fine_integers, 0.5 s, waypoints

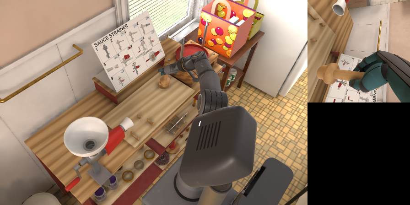R 460 -300 320, 55 -34 -77, 56 83 4, 16, tips 12 25 104, 18 54 105, 4 53 105. Base. Camera -102 424 1220, 42 -47 -78, -74 -67 1
45954,-29952,31963,7346,23429,-2194,1561,1211,2536,10437,1759,5421,10514,389,5291,10467,0,0,0

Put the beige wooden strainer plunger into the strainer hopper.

45656,-8026,40577,28,23921,768,64,1341,3934,10031,1707,4468,10206,329,4934,10379,1,-4,-2
